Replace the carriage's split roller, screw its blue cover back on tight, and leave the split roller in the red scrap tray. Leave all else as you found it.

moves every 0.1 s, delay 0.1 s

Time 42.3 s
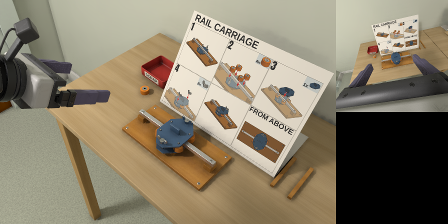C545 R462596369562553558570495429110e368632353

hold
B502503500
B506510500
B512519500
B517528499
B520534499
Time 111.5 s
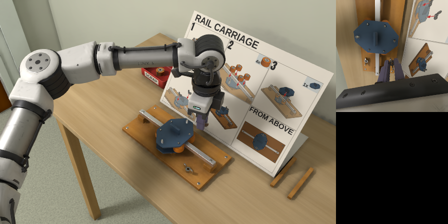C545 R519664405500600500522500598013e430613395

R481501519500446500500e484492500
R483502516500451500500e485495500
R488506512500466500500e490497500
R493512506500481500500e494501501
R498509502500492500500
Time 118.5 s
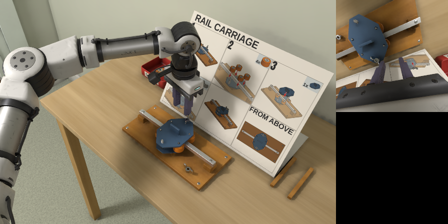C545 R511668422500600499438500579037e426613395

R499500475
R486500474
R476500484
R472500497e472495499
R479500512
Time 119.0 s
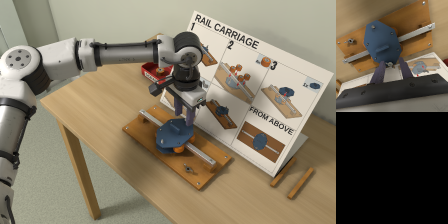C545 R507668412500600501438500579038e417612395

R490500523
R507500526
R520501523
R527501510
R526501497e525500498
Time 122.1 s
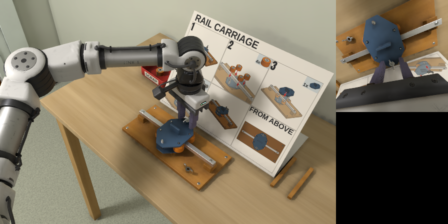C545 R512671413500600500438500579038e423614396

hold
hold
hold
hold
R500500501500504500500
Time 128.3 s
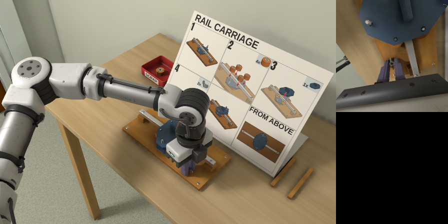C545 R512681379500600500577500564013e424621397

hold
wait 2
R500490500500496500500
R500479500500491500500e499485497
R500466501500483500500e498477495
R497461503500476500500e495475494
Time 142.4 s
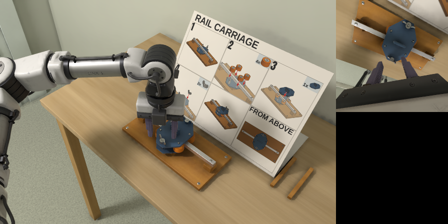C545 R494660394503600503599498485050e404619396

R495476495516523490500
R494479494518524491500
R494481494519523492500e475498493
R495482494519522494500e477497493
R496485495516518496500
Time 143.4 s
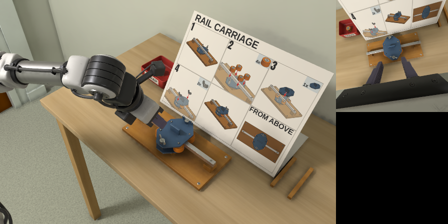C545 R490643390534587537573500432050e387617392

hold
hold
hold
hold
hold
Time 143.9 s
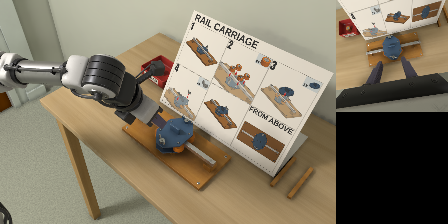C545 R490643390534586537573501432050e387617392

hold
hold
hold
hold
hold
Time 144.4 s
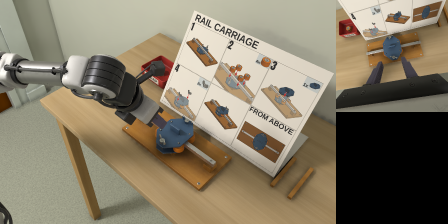C545 R490643390534586537573501432050e387617392

done
